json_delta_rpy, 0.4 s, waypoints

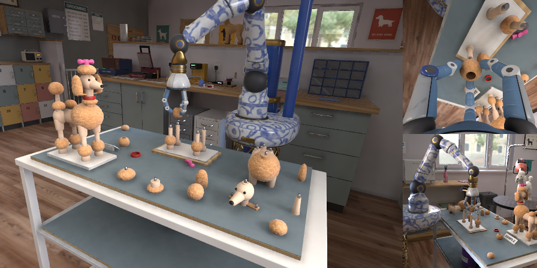R 372 -223 174, 0 1 -100, 100 2 0, 38, tips 0 -26 146, 25 15 146, -23 14 146. Base. Camera 1176 278 385, -85 -42 -31, -45 89 5

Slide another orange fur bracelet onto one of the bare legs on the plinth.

{"arm": {"position": {"x": -0.1, "y": 0.6, "z": -50.3}, "rotation": {"roll": 0.1, "pitch": 0.5, "yaw": 0.0}, "grip": 0.17, "thumb": {"thumb_x": 0.0, "thumb_y": 8.2, "thumb_z": -2.7}, "index": {"index_x": -10.0, "index_y": -6.8, "index_z": -3.9}, "middle": {"middle_x": 8.9, "middle_y": -5.4, "middle_z": -3.5}}}
